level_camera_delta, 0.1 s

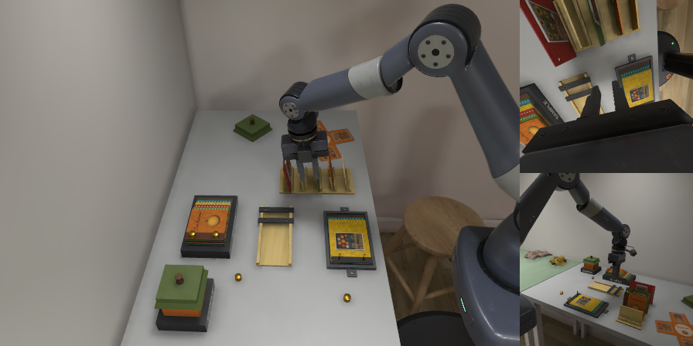R 93 729 817, 14 99 -1, 99 -14 -7, 24. Base. Camera 869, -3 66 75, 100 5 0

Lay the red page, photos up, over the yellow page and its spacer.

R476502546500500498500
